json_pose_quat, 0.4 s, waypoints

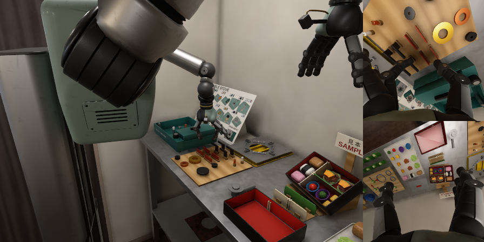R 550 -103 1334, 0 0 -100, 0 100 0, 126, tips 0 -75 145, 23 74 147, 0 74 147, -23 74 147. L 412 414 968, 4 1 -100, -92 40 -3, 42, tips 0 31 145, 23 -102 129, 0 -29 147, -23 -101 131. Base. Camera 98 -581 1432, 18 92 -34, 98 -20 -3
{"right": {"position": [0.550, -0.103, 1.334], "rotation": [0.001, 0.000, -1.000, 0.001], "gripper": 0.126, "thumb": [0.000, -0.075, 0.145], "index": [0.023, 0.074, 0.147], "middle": [0.000, 0.074, 0.147], "ring": [-0.023, 0.074, 0.147]}, "left": {"position": [0.412, 0.414, 0.968], "rotation": [0.018, -0.547, 0.837, -0.005], "gripper": 0.042, "thumb": [0.000, 0.031, 0.145], "index": [0.023, -0.102, 0.129], "middle": [0.000, -0.029, 0.147], "ring": [-0.023, -0.101, 0.131]}, "base": [0.000, 0.000, 0.000]}

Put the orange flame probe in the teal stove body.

{"right": {"position": [0.551, -0.103, 1.334]}, "left": {"position": [0.504, 0.310, 0.934], "rotation": [0.029, -0.734, 0.678, -0.019], "ring": [-0.023, -0.103, 0.129]}}
